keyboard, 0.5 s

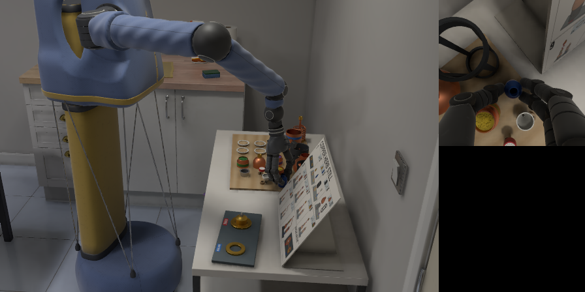R 265 950 1697, 18 97 -19, -72 0 -69, 26, tips 0 -25 176, 15 24 178, -15 24 178. Base. Camera 994, 1 43 90, 100 -2 0

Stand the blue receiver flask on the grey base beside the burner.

> r13 x16 thumb 0 4 -1 index 0 -3 -1 middle 0 -2 0
